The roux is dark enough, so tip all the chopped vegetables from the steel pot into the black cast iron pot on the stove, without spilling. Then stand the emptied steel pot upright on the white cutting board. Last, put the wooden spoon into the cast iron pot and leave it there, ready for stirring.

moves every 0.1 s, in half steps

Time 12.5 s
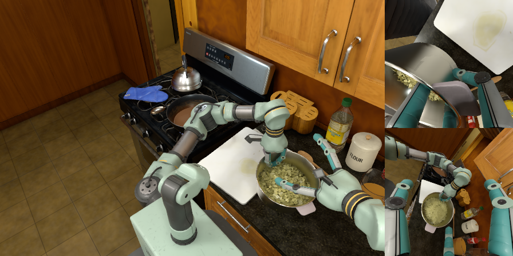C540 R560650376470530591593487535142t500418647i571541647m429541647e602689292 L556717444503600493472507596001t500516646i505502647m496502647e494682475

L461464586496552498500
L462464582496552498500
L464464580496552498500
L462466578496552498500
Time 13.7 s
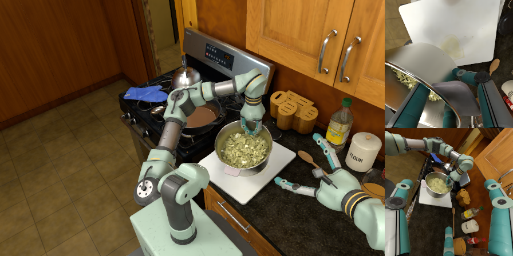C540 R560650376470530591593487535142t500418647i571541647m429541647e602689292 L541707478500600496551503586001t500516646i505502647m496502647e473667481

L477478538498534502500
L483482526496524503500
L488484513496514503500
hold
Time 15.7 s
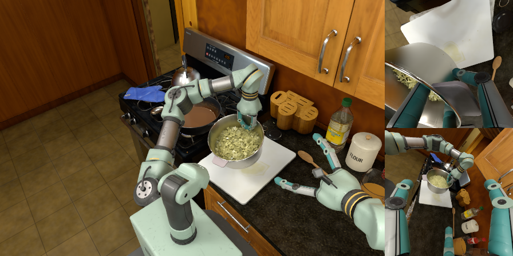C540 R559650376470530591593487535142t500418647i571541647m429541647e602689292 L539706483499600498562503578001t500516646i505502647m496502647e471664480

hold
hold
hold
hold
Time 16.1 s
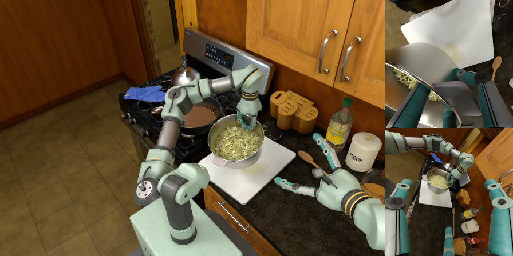C540 R559650376470530591593487535142t500418647i571541647m429541647e602689292 L539706483499600498562503578001t500516646i505502647m496502647e471664480

hold
hold
hold
hold
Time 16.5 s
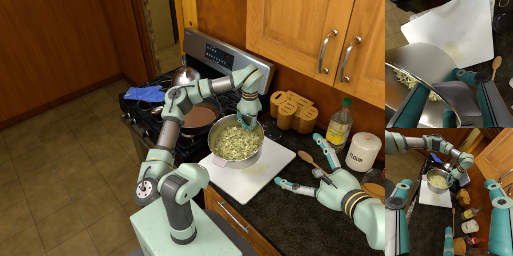C540 R559650376470530591593487535142t500418647i571541647m429541647e602689292 L539706483499600498562503578001t500516646i505502647m496502647e471664480

hold
hold
hold
hold
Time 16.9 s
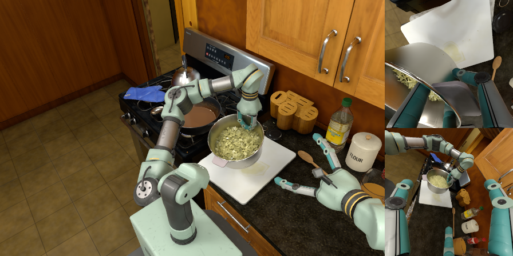C540 R559650376470530591593487535142t500418647i571541647m429541647e602689292 L539706483499600498562503578001t500516646i505502647m496502647e471664480

hold
hold
hold
hold
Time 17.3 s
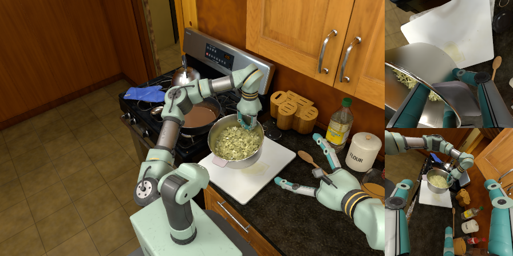C540 R559650376470530591593487535142t500418647i571541647m429541647e602689292 L539706483499600498562503578001t500516646i505502647m496502647e471664480

hold
hold
L494490501495506505500
L491488507495510505500
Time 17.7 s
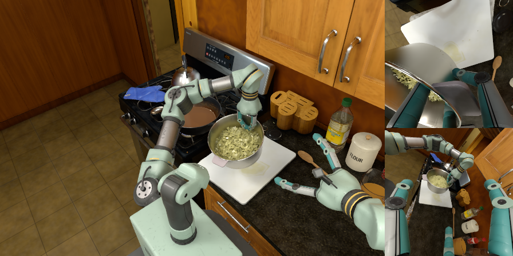C540 R559650376470530591593487535142t500418647i571541647m429541647e602689292 L539706483498600498563503578001t500516646i505501647m496502647e471664480

L483486522495520505500
L478482536496530503500
L470478547496540503500
L465478556496548502500
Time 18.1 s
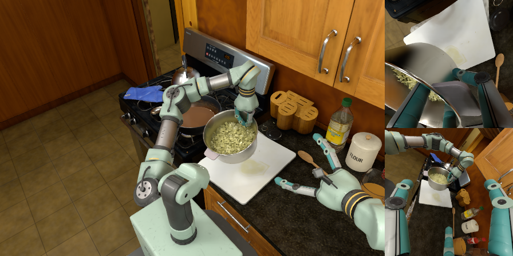C540 R560650376470530591593487535142t500418647i571541647m429541647e602689292 L536705489498600498574503567001t500516646i505502647m496502647e469663480

L463476558498552502500
L463476560498554500500
L463476558500554500500
L465476558498554500500
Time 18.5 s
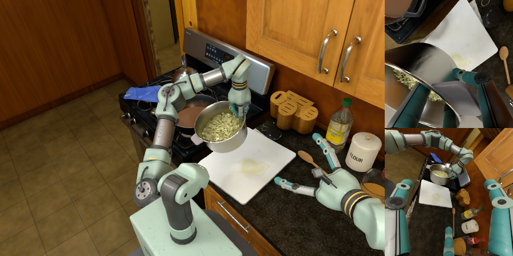C540 R559650377470530591593487535142t500418647i571541647m429541647e602689292 L531703499501600499589500545001t500516646i505502647m496502647e465661480

L463476558500554500500
L463476560500554500500
L461476560500554500500
L459478559500552500500
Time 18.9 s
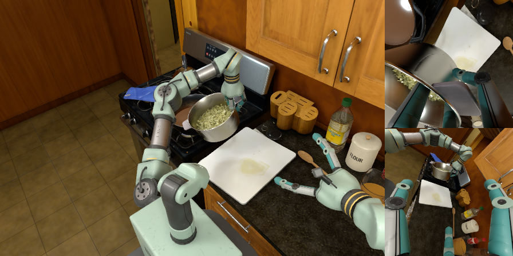C540 R559650377470530591593487535142t500418647i571541647m429541647e602689292 L526700509504600499598496518001t500516646i505502647m496502647e461660480

L461474560500548496500
L463470560501540490500e490510501
L465464560502528480500e479516506
L469458559501516472500e471520507
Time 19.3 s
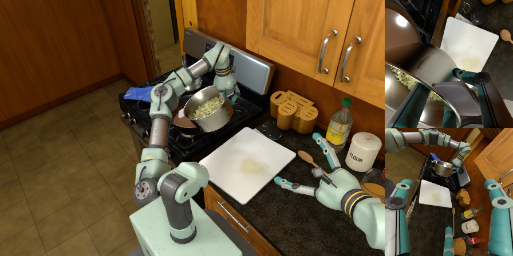C540 R559650377470530591593487535142t500418647i571541647m429541647e602689292 L521697519513599499599487498001t500516646i505501647m496501647e458661482

L471454559500504464500e467518504
L475450557499498460500e466520502
Re499506508 L475448557499494456500e466520500
L477446558500492454500e470522500
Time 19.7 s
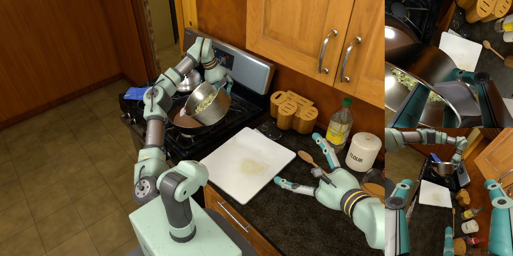C540 R559650377471530591593487535142t500418647i571541647m429541647e602688292 L518691529537593498593463498000t500515645i505501647m496501647e451664484

L477448560502490454500e474522499
L474450563502488454500e478522499
L471456569503486456500e482522498
L469462575503482456500e486524498
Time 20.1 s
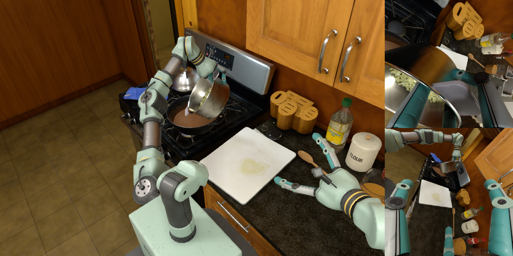C540 R559650377471530591593487535142t500418647i571541647m429541647e602689292 L515685540559580502580441503000t500514645i505501647m496501647e445668485

L464466578505478458500e488524499
L462472578505476460500e488526499
L461476572507476463500e480530498
L463478560506478465500e472534499
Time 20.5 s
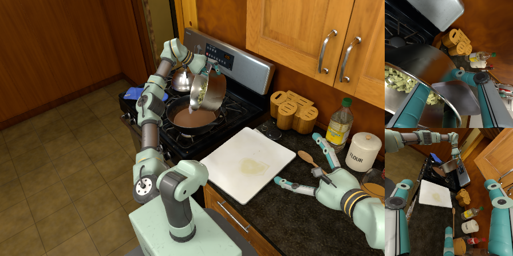C540 R559650377470530591593487535142t500418647i571541647m429541647e602689292 L510682553575565511564424510000t500514645i505500647m496500647e442673486

L462480548508480467500e458540497
L463482536508482467500e450544496
L462482530510482469500e446546494
L463484524510484469500e447548492
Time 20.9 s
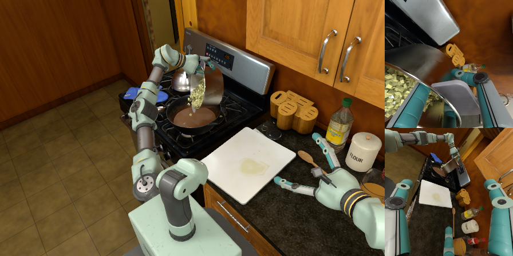C540 R559650377470530591593487535142t500418647i571541647m429541647e602689292 L506681560584550522548413513000t500513645i505500647m496499647e434679487

Re499506512 L461482520510484469500e445546489
L462480514510486469500e443546485
L459480507510486467500e438546482
L458478501512488467500t500477485e436544480
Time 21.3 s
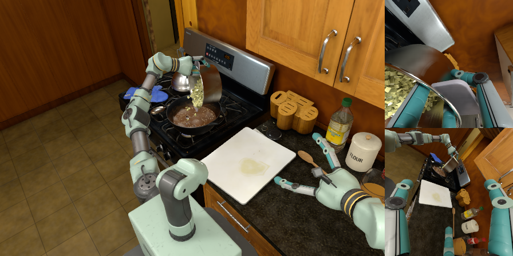C540 R559650377471530591593487535142t500418647i571541647m429541647e602689292 L500679564589534531532406511000t500512644i505499647m496498647e424686485

L456476497514488467500e432540476
L457478493514490467500i465519466
L457476491514490467500
L457480489514490467500
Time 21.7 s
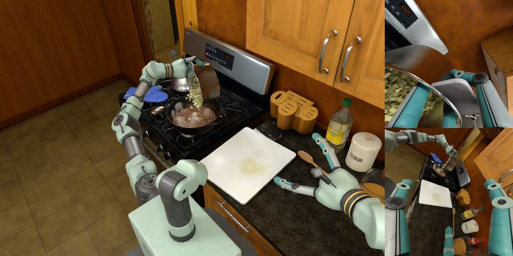C540 R559650377470530591593487535142t500418647i571541647m429541647e602689293 L494677564591517538516401506000t500511644i505498647m496498647e414692482

L455482487514488467500e435526468
L454484484516488468500e436524466
Re500502504 L452488480516486468500e436518464
L450490478516488468500e436508464
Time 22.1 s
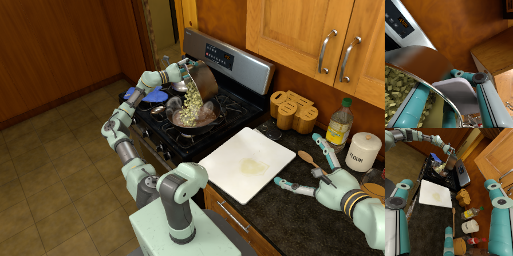C540 R559650377470531591593487535142t500418647i571541647m429541647e602690293 L488675562590499544499400498000t500511644i505498647m496498647e403695477

Re502498500 L451494476516488470500e442504463
L451498474516488470500
L453504472516488470500
L453510468518486470500
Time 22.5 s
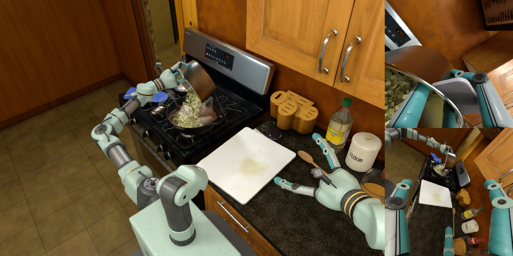C540 R559650376470530591593487535142t500418647i571541647m429541647e602689293 L480675559586482548485402490000t500511644i505498647m496498647e394695471

Re503502504 L452514466518486470500e463536471
L450514464520486468500e467544472
L452512464518488470500e475550477
L456514464518488470500e480546481
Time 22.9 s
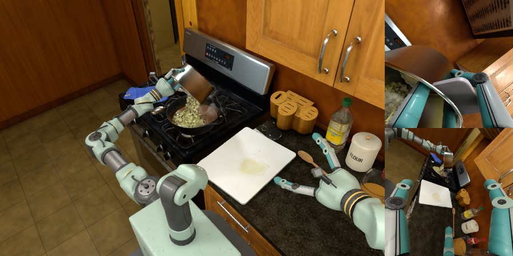C540 R559650377470530591593487535142t500418647i571541647m429541647e602689293 L473678554578466552472406480000t500511644i505498647m496498647e387700466

L465508474515490476500e488534486
L474504479512492481500e495524493
Le500510500
L491494491507498491500
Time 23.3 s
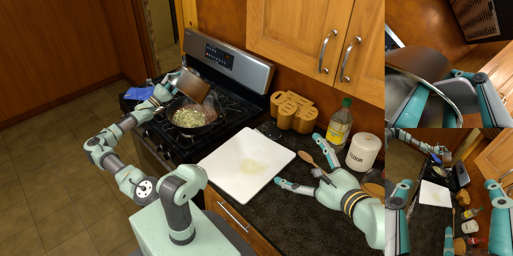C540 R559650377470530591593487535142t500418647i571541647m429541647e602689293 L469679552573456553465410473000t500511644i505498647m496498647e385704463

L497494494505500493500
hold
L498492496503500494500
L498492496503500494500
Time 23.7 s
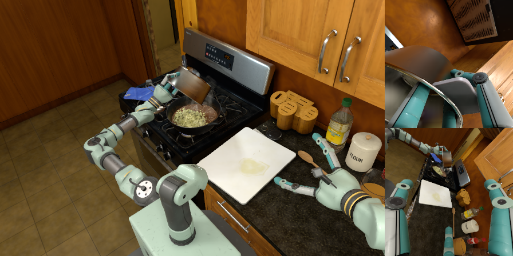C540 R559650377471530591593487535142t500418647i571541647m429541647e602689293 L469679551572454552463411472000t500511644i505498647m496498647e385704463

hold
hold
hold
hold
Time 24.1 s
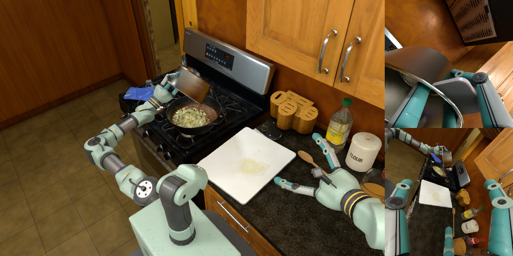C540 R559650377470530591593487535142t500418647i571541647m429541647e602689293 L468679551571453552462412472000t500511644i505498647m496498647e385705463

hold
hold
L501492492
L503490490
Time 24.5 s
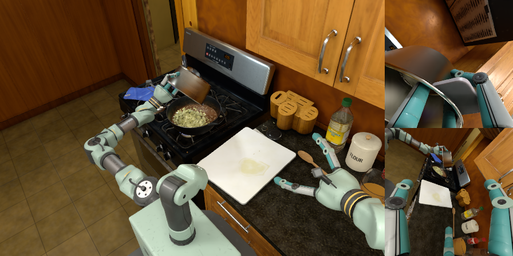C540 R559650377470530591593487535142t500418647i571541647m429541647e602689293 L469679551571453552462412472000t500511644i505498647m496498647e385705463

hold
L501490492502500496500
hold
hold
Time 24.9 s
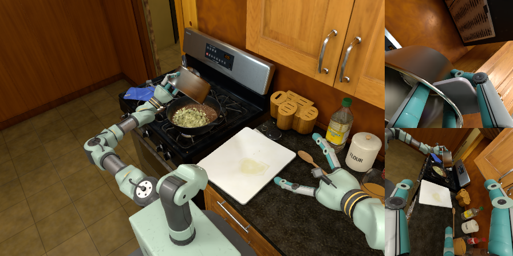C540 R559650376470530591593487535142t500418647i571541647m429541647e602689293 L469679551571452552461412472000t500511644i505498647m496498647e385705463

hold
hold
hold
Le504514500
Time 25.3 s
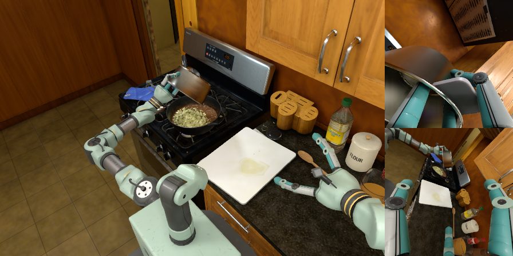C540 R559650377470530591593487535142t500418647i571541647m429541647e602689293 L469679551571452552461412472000t500511644i505498647m496498647e385705463

Le508526503
Le506530501
Le510534503
Le508532501
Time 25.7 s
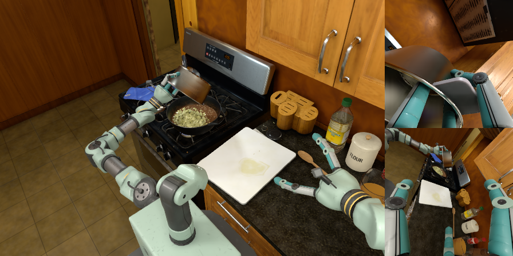C540 R559650377471530591593487535142t500418647i571541647m429541647e602689293 L469679551571452552461412472000t500511644i505498647m496498647e385709463

Le510536501
Le510534501
Le512536501
Le512534501
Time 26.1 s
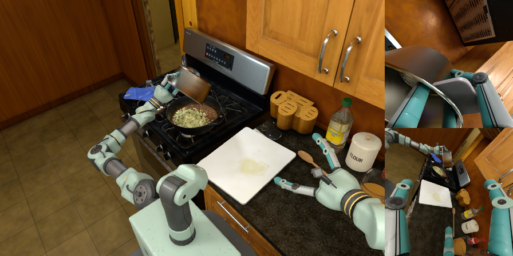C540 R559650377471530591593487535142t500418647i571541647m429541647e602689293 L469679551571452552461412472000t500511644i505498647m496498647e386714462

Le514532504
Le514534502
Le514532502
Le514530502
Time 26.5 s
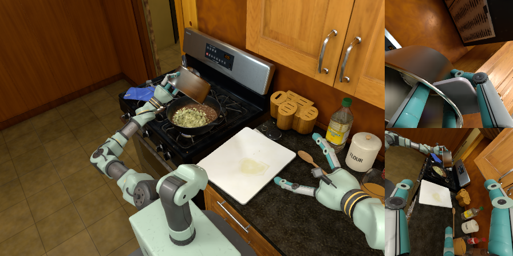C540 R559650377471530591593487535142t500418647i571541647m429541647e602689293 L469679551571452552461412472000t500511644i505498647m496498647e388719462

Le516532502
L501492494502502500500e514522504
L503488494500504504500e505500505
L507484493497506510500e493468505
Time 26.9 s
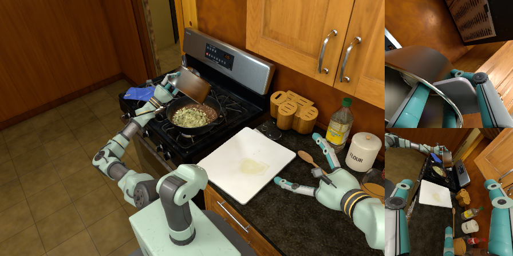C540 R559650377470530591593487535142t500418647i571541647m429541647e602689293 L469679551572453551462412472000t500511644i505498647m496498647e389722462

L513478490492510517500e483434506
L522470487489514523500e481416506
L530466484484518528500e487402510
L534462482482520532500e496402516
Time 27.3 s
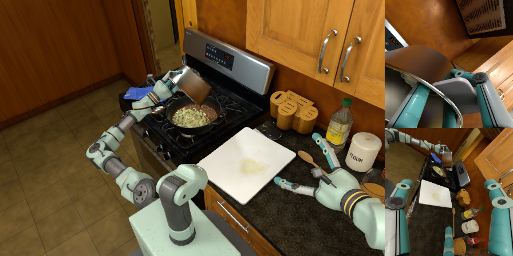C540 R559650377470530591593487535142t500418647i571541647m429541647e602689293 L472676549581466549472406480000t500511644i505498647m496498647e386711463

L538462482482522536500e506410519
Re500502502 L540458483479524538500e519420524
L545462479479524540500e533436530
L546468473481524542500
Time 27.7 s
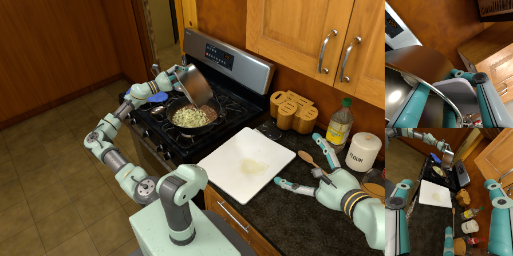C540 R559650377471530591593487535142t500418647i571541647m429541647e602689293 L479672546591489540491401493000t500511644i505498647m496498647e387698466

L550480466483522544500
L552490456486522547500
L557500448490520547500
L559506443494520548500
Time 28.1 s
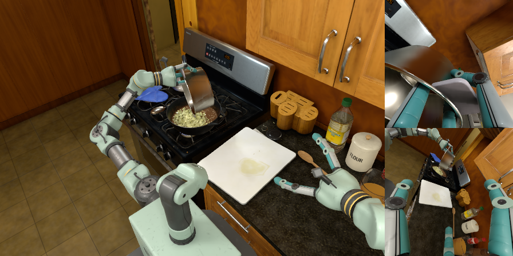C540 R559650377471530591593487535142t500418647i571541647m429541647e602689293 L488672540595514528514401500000t500511644i505499647m496498647e394694471

L562510439494520548500
L562510437496522548500
L564510435496522550500
L564510435496522550500
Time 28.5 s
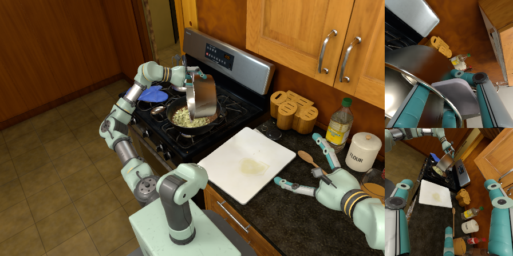C540 R559650377471530591593487535142t500418647i571541647m429541647e602689293 L497675531591538517539408499000t500512644i505499647m496498647e402692476

L566512434496522550500
L566512434494524550500
L566512434494524550500
L566512434494524550500
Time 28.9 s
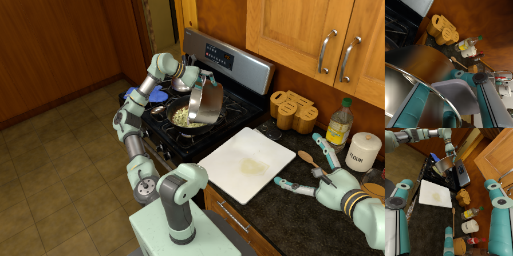C540 R559650377471530591593487535142t500418647i571541647m429541647e602689293 L507679521579560505561421496000t500512644i505499647m496499647e416687482

L567512432496524550500
L569514432498524550500
L569520430500524548500
L569530428502524549500
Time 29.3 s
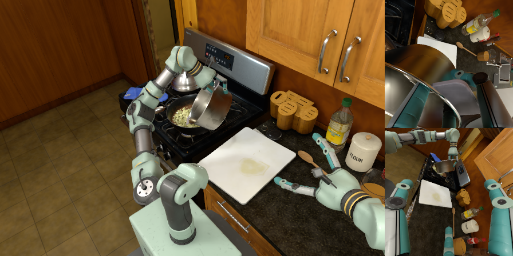C540 R559650376471530591593487535142t500418647i571541647m429541647e602689293 L517683511562578495578438488000t500512645i506499647m496499647e431680486

L572544424506526547500
L572558422511528546500
L572568420515530544500
L572574418517530544500
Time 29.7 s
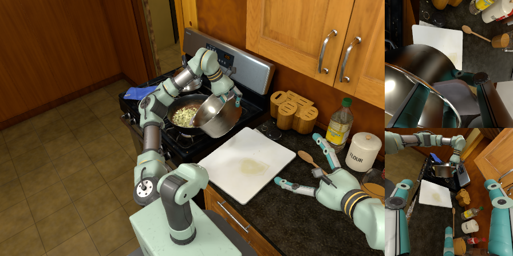C540 R559650376471530591593487535142t500418647i571541647m429541647e602689293 L528692500541591492587458474000t500512645i506499647m496499647e444675486

L572578418517530544500
L575580416517530544500
L575580416517530542500
L572582418517532542500
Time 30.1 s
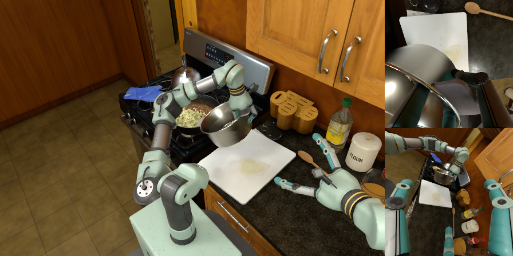C540 R559650376471530591593487535142t500418647i571541647m429541647e602689293 L538705488520598495588480457000t500512645i506499647m496499647e459673485

L568584422519530543500
L563588427519528541500
L554594438520522539500
L544602451520518535500
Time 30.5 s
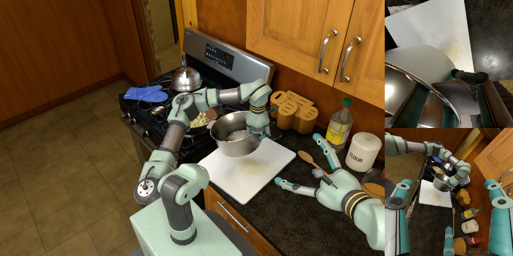C540 R560650376470530591593487535142t500418647i571541647m429541647e602689293 L548720478499600503583502444000t500513645i506500647m496499647e477673481

L533608462518514530500
L526612471519512528500
L519608476519510524500
L514602482517508522500
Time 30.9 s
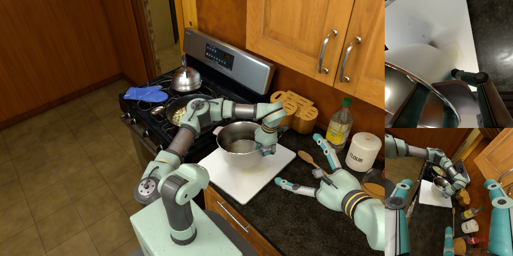C540 R560650376470530591593487535142t500418647i571541647m429541647e602689293 L552737474486598512578519440000t500513645i506500647m496500647e489678477

L510584485514506516500
L507568489509504511500
L503550492505502507500
L500536498
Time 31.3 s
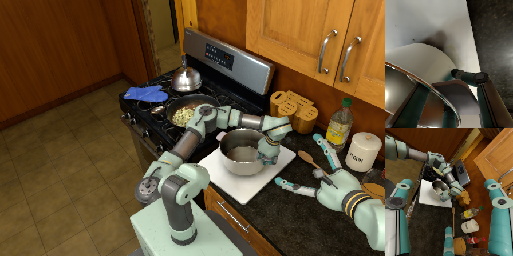C540 R560650376470530591593487535142t500418647i571541647m429541647e602689293 L553748473481597517575525439000t500513645i506500647m496500647e495684475

L496524500
L496514500
L496506498502500504500
L496504498502500504500
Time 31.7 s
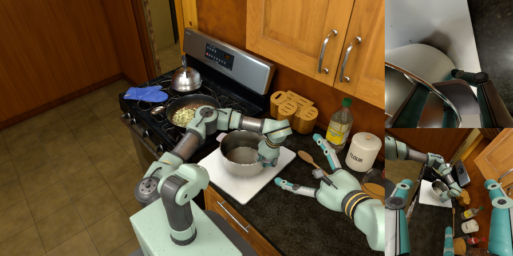C540 R559650376470530591593487535142t500418647i571541647m429541647e602689293 L553751473480596517575526440000t500513645i506500647m497499647e495686475

hold
hold
hold
L498496500502500500500
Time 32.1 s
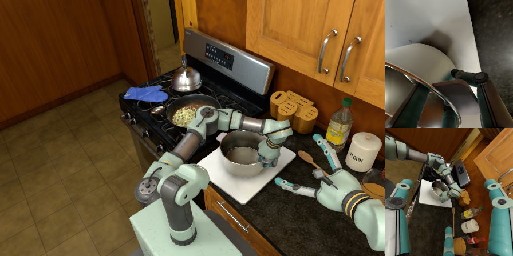C540 R560650376470530591593487535142t500418647i571541647m429541647e602689293 L553751473479596518575527440000t500513645i506500647m497499647e496686475

hold
hold
hold
L498494500502500500500
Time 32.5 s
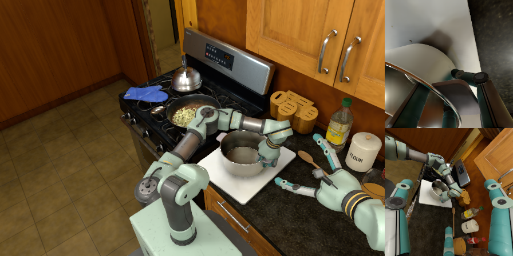C540 R560650376470530591593487535142t500418647i571541647m429541647e602689293 L553750473479596518575528440000t500513645i506500647m496499647e496686475

hold
Lm534518466
Li466518466m533518466
Lm532518466
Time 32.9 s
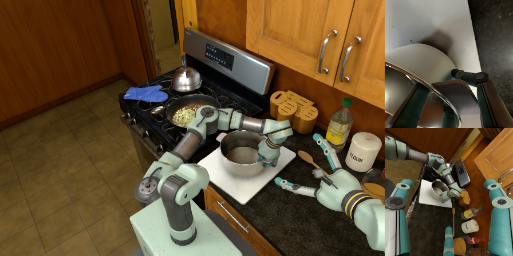C540 R560650376470530591593487535142t500418647i571541647m429541647e602689293 L553750473480596519575528440000t500513645i506500647m496500647e496685475

Li467518467
Li468517467m531518467
Li469517467m530518467
Lm529518467
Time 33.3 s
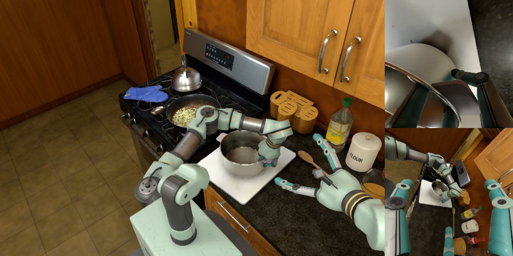C540 R560650376470530591593487535142t500418647i571541647m429541647e602689293 L553750473480596519575527440000t500513645i506500646m496500646e496685475

L496498498500500500500t500478486i473516471m526516471
Lt500496496i494504490m505504490
Lt500521502i527485501m472486501
Lt500535502i542477502m459479502
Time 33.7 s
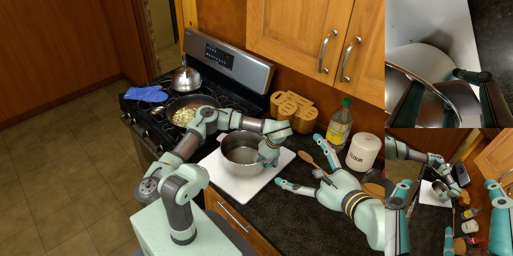C540 R560650376470530591593487535142t500418647i571541647m429541647e602689293 L553750473480596518575527440018t500522645i514495644m487495644e496686475

Lt500536502i541478504m457477504
L498498500t500520500i526485500m463479498
Lt500506500i509494499m477485496
Li501497499m487490496
